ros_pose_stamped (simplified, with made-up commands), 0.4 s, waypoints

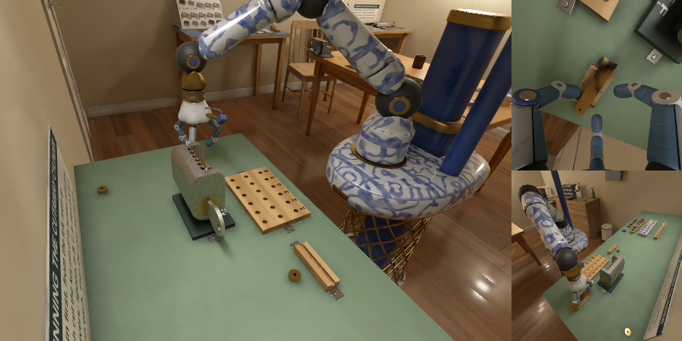R 526 -262 69, -1 1 -100, 100 0 -1, 54, tips 0 -34 136, 31 18 137, -30 18 136. Base. Camera 767 443 514, -44 -69 -58, -87 49 7
pose: {position: {x: 0.5262, y: -0.2622, z: 0.0693}, orientation: {x: -0.707, y: -0.707, z: 0.001, w: 0.006}}
gripper: {position: 0.0540}
thumb: {thumb_x: 0.0000, thumb_y: -0.0344, thumb_z: 0.1356}
index: {index_x: 0.0306, index_y: 0.0177, index_z: 0.1367}
middle: {middle_x: -0.0305, middle_y: 0.0177, middle_z: 0.1365}
base: {forward: 0.0000, left: 0.0000, turn_left: 0.000}

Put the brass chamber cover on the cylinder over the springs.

pose: {position: {x: 0.5341, y: -0.2797, z: 0.0122}, orientation: {x: -0.710, y: -0.704, z: 0.003, w: 0.001}}
gripper: {position: 0.0548}
thumb: {thumb_x: 0.0000, thumb_y: -0.0349, thumb_z: 0.1357}
index: {index_x: 0.0312, index_y: 0.0178, index_z: 0.1367}
middle: {middle_x: -0.0312, middle_y: 0.0179, middle_z: 0.1365}
